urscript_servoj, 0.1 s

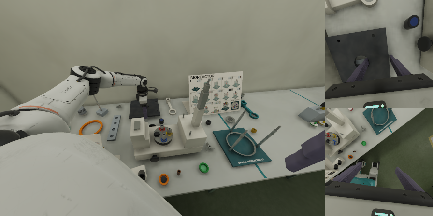R joints 132 43 -96 114 127 -98 72, 336 -162 1161, 0 0 -100, 0 -100 0, 128. L joints 83 51 -114 53 105 -64 -46, 531 491 792, 0 0 -100, -72 -70 0, 80. Torso joints 383. Base. Head 36 42. Camera 137 49 1359, 60 44 -67, 59 -81 0
servoj([2.3026, 0.7535, -1.6817, 1.9968, 2.2186, -1.7081, 1.2592]) # right
rq_move(0) # right
servoj([1.4563, 0.8821, -1.9939, 0.9184, 1.8387, -1.1250, -0.8100]) # left
rq_move(95) # left
set_torso([0.383])
set_base([0.000, 0.000, 0.0000])
set_head([0.6296, 0.7344])

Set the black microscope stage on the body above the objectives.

servoj([1.4558, 0.8824, -1.9926, 0.9187, 1.8387, -1.1267, -0.8098]) # left
rq_move(132) # left
set_base([0.000, 0.000, 0.0001])
